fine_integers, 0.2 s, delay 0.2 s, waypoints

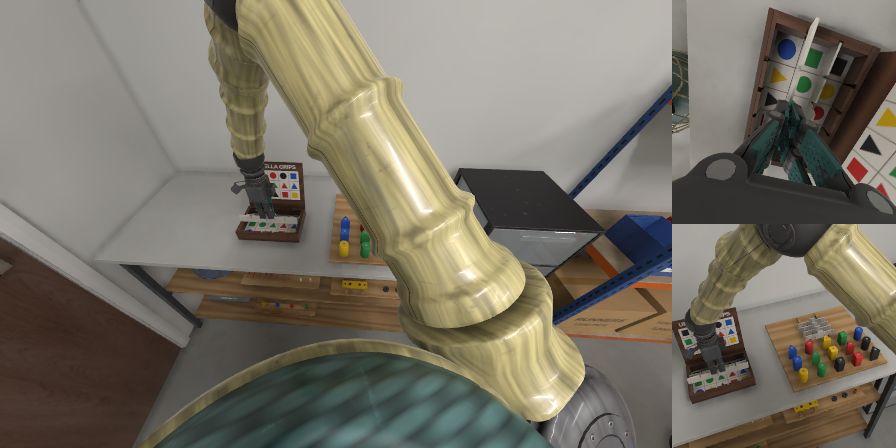R 780 -45 96, 0 -1 -100, 88 -47 0, 3. Base. Head -24 46. Camera 124 -33 662, 64 -28 -72, -41 -91 0
77983,-4488,9635,26912,16109,-50,273,0,0,0,-4182,7987

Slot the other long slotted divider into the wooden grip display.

78027,-4533,8885,26961,16025,67,3,-28,0,7,-4176,7986
